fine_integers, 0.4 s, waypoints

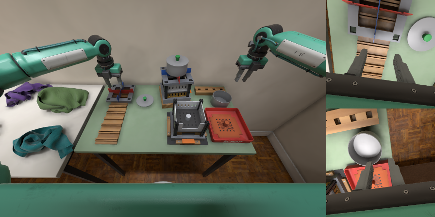R 657 -414 185, 1 0 -100, -1 -100 0, 30. L 646 261 149, 0 0 -100, -2 -100 0, 52. Base. Head 0 50. Camera 133 -1 571, 64 0 -77, 0 -100 0
65665,-41440,18467,31415,-184,117,2989,64557,26070,14926,31378,-310,-26,5184,0,0,0,-9,8744

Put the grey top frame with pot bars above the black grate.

65665,-41447,18447,31439,-175,215,2989,69060,33543,12153,31434,-294,-25,5184,8,-7,2,-2,8738
